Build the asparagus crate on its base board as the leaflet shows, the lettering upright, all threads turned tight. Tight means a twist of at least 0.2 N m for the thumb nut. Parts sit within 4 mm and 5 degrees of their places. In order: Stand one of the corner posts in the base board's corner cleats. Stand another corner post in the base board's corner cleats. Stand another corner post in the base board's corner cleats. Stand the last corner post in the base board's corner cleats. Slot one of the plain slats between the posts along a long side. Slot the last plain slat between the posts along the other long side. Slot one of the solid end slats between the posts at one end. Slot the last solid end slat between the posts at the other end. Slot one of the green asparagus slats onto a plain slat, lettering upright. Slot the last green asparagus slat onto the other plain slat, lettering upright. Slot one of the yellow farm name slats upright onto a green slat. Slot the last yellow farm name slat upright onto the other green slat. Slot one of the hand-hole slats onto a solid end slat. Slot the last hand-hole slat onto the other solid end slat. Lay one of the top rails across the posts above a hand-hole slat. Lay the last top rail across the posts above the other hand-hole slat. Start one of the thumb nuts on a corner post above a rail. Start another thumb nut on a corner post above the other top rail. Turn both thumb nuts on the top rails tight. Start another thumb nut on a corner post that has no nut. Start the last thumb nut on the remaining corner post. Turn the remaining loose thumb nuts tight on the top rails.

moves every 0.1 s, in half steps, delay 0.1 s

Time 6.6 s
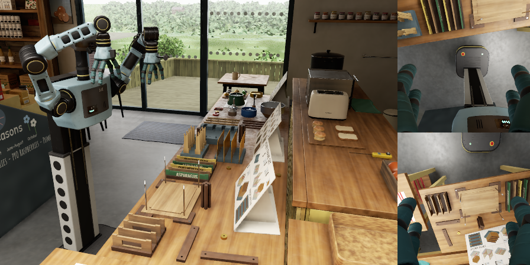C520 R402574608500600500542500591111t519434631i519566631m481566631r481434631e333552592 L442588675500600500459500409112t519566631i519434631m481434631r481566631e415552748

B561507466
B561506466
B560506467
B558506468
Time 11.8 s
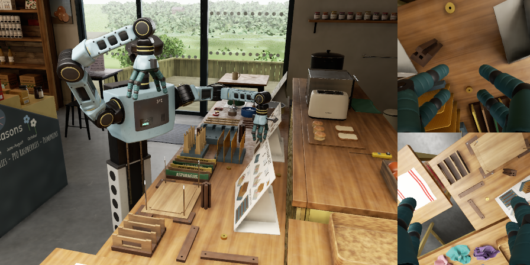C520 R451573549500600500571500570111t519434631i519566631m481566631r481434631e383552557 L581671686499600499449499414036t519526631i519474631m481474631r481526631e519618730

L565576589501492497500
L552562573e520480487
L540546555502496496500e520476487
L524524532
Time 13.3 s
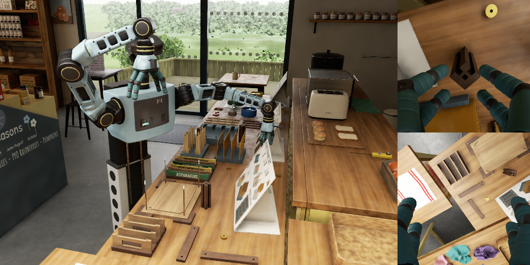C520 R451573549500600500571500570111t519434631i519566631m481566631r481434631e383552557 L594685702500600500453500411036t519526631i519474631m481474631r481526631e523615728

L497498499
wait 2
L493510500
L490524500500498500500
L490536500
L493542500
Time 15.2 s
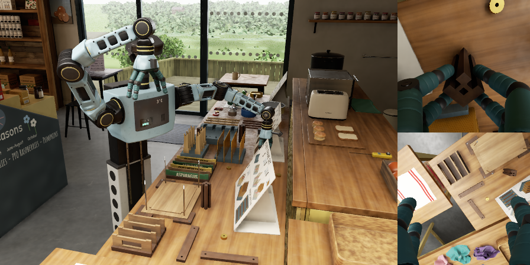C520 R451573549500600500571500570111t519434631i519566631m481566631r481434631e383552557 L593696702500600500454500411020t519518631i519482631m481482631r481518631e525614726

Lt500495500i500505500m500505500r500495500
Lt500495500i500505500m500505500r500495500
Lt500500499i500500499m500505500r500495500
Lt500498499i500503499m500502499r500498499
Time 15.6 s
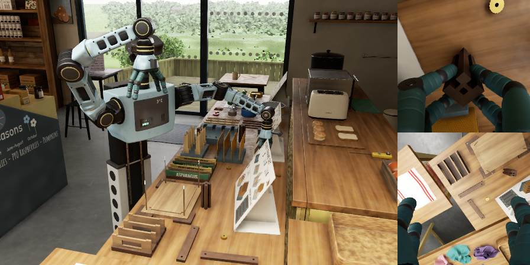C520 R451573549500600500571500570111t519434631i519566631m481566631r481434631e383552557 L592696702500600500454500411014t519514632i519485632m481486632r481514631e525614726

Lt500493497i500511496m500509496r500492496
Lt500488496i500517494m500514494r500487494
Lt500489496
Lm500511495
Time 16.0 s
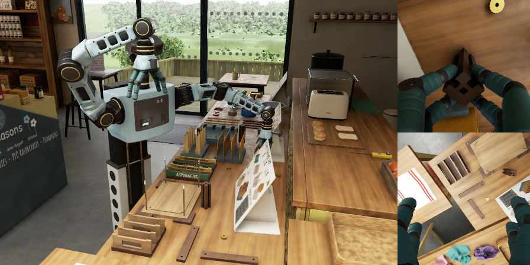C520 R452573549500600500571500570111t519434631i519566631m481566631r481434631e383552557 L593696702500600500454500411012t519513631i519485631m481489630r481511630e525614726

Li500516493
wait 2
L497478499
L496456498
L492422491500496500500
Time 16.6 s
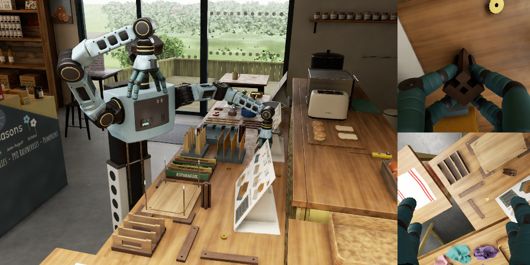C520 R452573549500600500571500570111t519434631i519566631m481566631r481434631e383552557 L593694702500600500454500411012t519513631i519485631m481489630r481511630e524614727

L483396482500490500500i500517493
L466382465500480500500t499488495i500519491m500512494r500487494
L450382447501468502500t499487494i500521490m500514493r500485493
L433398427501458502500t500486494m500515493r500484493
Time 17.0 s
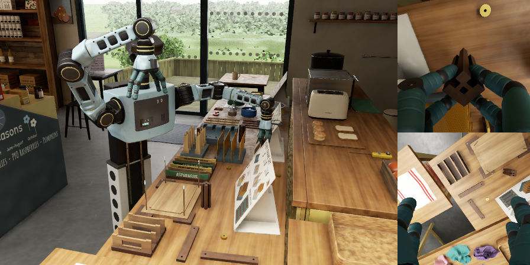C520 R451573549500600500571500570111t519434631i519566631m481566631r481434631e383552557 L590679698501600500460500408012t519513631i519485631m481489630r481511630e520615730

L421418411501448502500t500487494
L411440401499442503500r500485493
L405456395499438503500
L402470390499436503500
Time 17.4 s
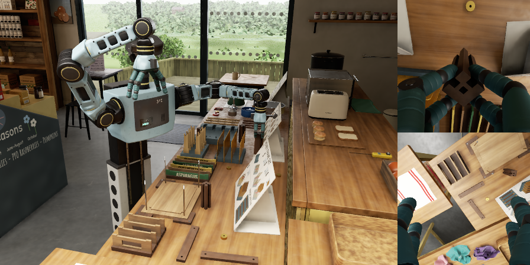C520 R451573549500600500571500570111t519434631i519566631m481566631r481434631e383552557 L577666684501600500488500401011t519513631i519485631m481490630r481510630e517615732

L398476388499434503500
L399480387498434501500
L398480388498434501500
L398480388498434501500
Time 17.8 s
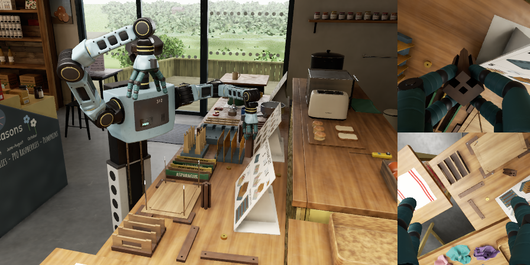C520 R451573549500600500571500570111t519434631i519566631m481566631r481434631e383552557 L562662666501600500524500403011t519513631i519485631m481490630r481510630e519614731

L397480386499434503500
L397480386498434504500
L397482386498434504500
L398482388498434501500e566462412
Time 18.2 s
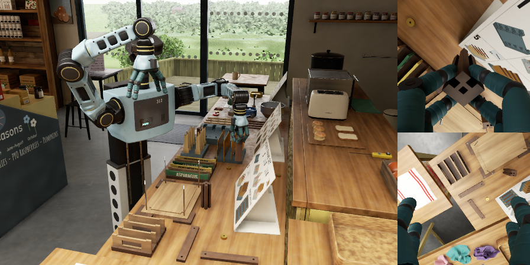C520 R451573549500600500571500570111t519434631i519566631m481566631r481434631e383552557 L546659648501600501557500418011t519513631i519485631m481490630r481510630e527610724

L398482388498434501500e566452397
L398482388498434501500
L398482388498434501500
L398480388499434503500
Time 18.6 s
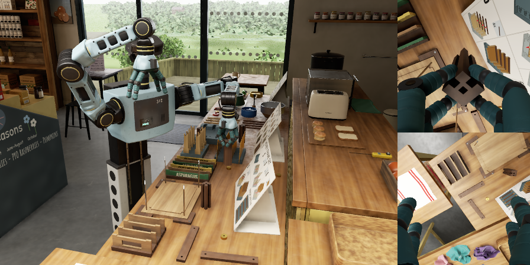C520 R451573549500600500571500570111t519434631i519566631m481566631r481434631e383552557 L530656630501600501583499444011t519513631i519485631m481490630r481510630e538603708

L398480388499434503500
L398480388497434502500e514448350
L396482389497434502500e499450349
L396482389497434502500i501522490m501514494r501486494e484452349
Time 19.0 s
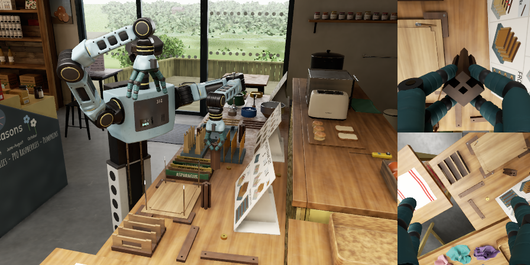C520 R451574548500600500571500570111t519434631i519566631m481566631r481434631e383552557 L515653612501600501598499478011t519513631i519485631m481490630r481510630e544594684

L396482389498434501500
L398482388498434501500
L399484390498434501500
L401488393497434502500
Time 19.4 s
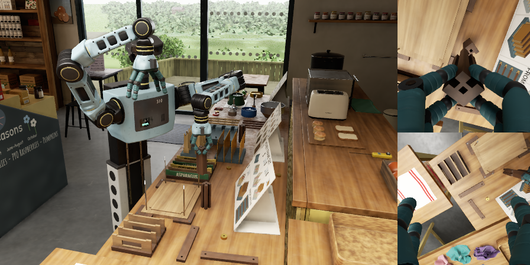C520 R451573548500600500571500570111t519434631i519566631m481566631r481434631e383552557 L498650594501600501599499515011t519513631i519485631m481490630r481510630e540587660

L407494401497438502500
L423504419497450502500
L444512442496466501500
L467512469497480499500
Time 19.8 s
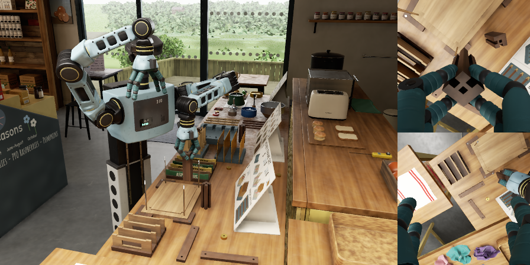C520 R451574548500600500571500570111t519434631i519566631m481566631r481434631e383552557 L485649578500600501589499545011t519513631i519485631m481490630r481510630e530584640

hold
L494502499498496501500
L498500501
hold
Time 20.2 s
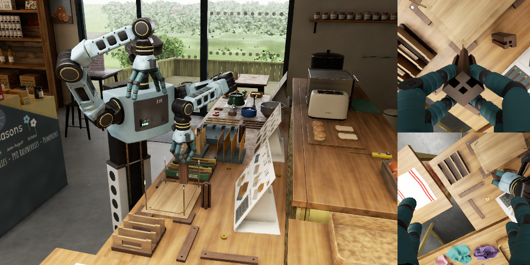C520 R451574548500600500571500570111t519434631i519566631m481566631r481434631e383552557 L482651575501600501586499551011t519513631i519485631m481490630r481510630e527584636

Lt499487495i501522489m501513494r501486494
hold
hold
L501500504
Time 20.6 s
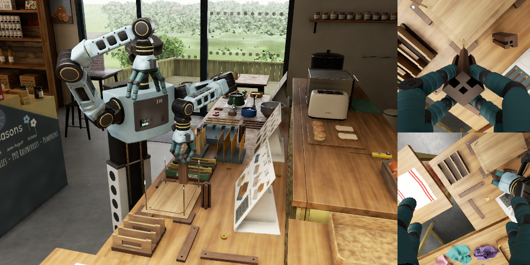C520 R451574548500600500571500570111t519434631i519566631m481566631r481434631e383552557 L482651575500600500586500551011t519513631i519486631m481490630r481510630e527584636

L502500506
hold
hold
hold
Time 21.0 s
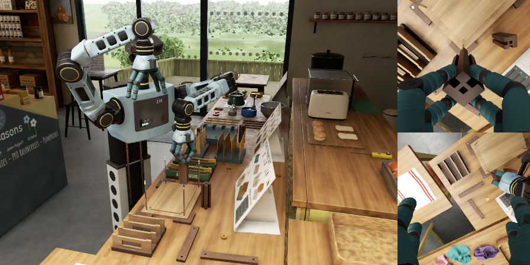C520 R451574548500600500571500570111t519434631i519566631m481566631r481434631e383552557 L482651576500600500586500551011t519513631i519486631m481490630r481510630e527585636

L500502500501500502500
L501506497
L501512497501502502500
L499514498
L498516501
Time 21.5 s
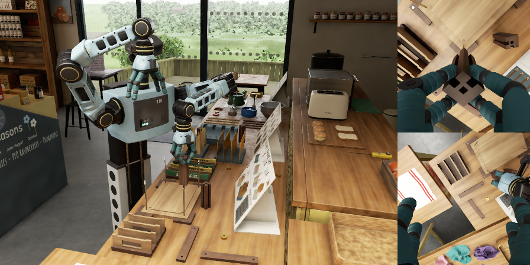C520 R451574548500600500571500570111t519434631i519566631m481566631r481434631e383552557 L482652575499600501586500550011t519513631i519486631m481490630r481510630e527585635

L499518503
L499514503
hold
hold
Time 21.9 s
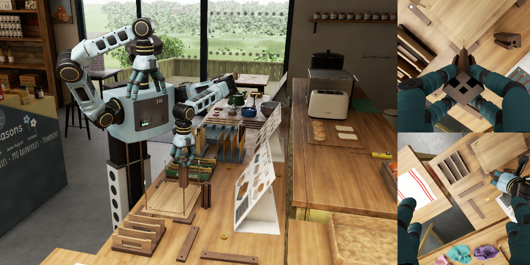C520 R451574548500600500571500570111t519434631i519566631m481566631r481434631e383552557 L482655575499600501587500550011t519513631i519486631m481490630r481510630e527587635

Li501522489m501513495r501486494
hold
hold
L499514503
L499534503
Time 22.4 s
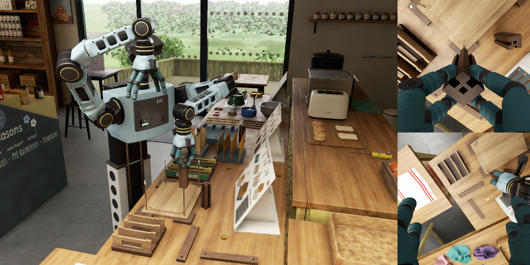C520 R451574548500600500571500570111t519434631i519566631m481566631r481434631e383552557 L482655575499600501587500550011t519513631i519486631m481490630r481510630e527587635

L499560503
L501582504i501523489m501513494r501486494
L499596503
L501604504
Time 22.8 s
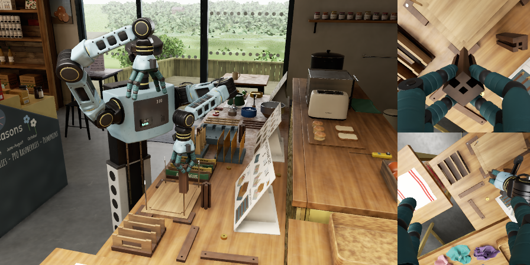C520 R451573548500600500571500570111t519434631i519566631m481566631r481434631e383552557 L482663575499600501587500550011t519513631i519486631m481490630r481510630e527590633

L499604503
L499600506
L499586503
L499568503498500501500
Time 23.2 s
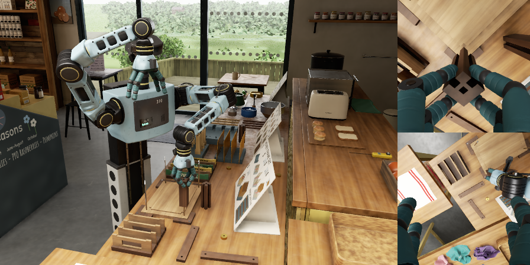C520 R451574548500600500571500570111t519434631i519566631m481566631r481434631e383552557 L482681575499600501587500550011t519513631i519486631m481490630r481510630e527598630

L499550503
L501536504
L499522503
hold
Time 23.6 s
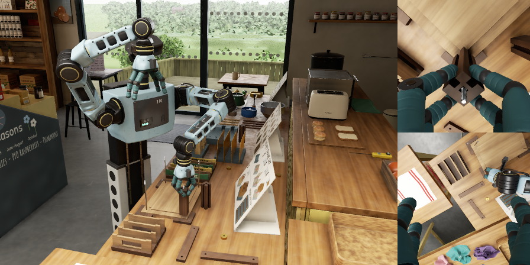C520 R451574548500600500571500570111t519434631i519566631m481566631r481434631e383552557 L482690575499600501587500550011t519513631i519486631m481490630r481510630e526604628

Li501523488m501513494r501486493
Li501523488m501513494r501486493
Li501523488m501513494r501486493
Li501523488m501513494r501486493
Lt500493497i501512495m501507497r501493497
Lt500499500i500500501m500501500r500501500
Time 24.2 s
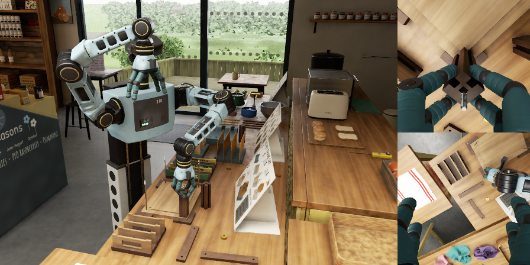C520 R451574548500600500571500570111t519434631i519566631m481566631r481434631e383552557 L482692575499600501587501550011t519513631i519486631m481490630r481510630e526604628

Lt500502500i500498500m500498500r500502500
Lt500504500i500496500m500496500r500504500
Lt500510500i500490499m500488500r500511500
Lt500511500i500489499m500486500r500513500
